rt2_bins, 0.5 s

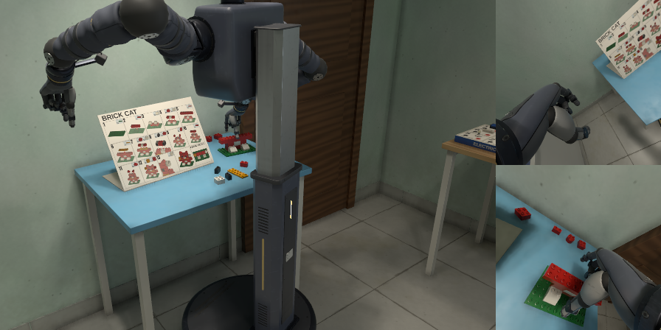R 357 -392 84, 0 0 -100, 88 -48 1, 71, tips 15 -11 123, 15 106 124, 6 44 77, -10 40 66, -21 39 60. L 291 449 373, 0 0 -100, -94 34 0, 31, tips 15 -15 124, 15 -78 125, 6 -43 74, -10 -40 66, -21 -40 59. Base. Camera -778 1125 722, 52 -76 -39, -82 -57 -1

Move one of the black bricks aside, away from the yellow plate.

0 120 141 136 128 128 128 97 129 137 129 127 118 129 128 128 128 128 128 128 128 128 128 128 128 128 128 128 128 173 128 128 128 128 128 128 128 128 128 128 128 128 128 128 128 128 128 128
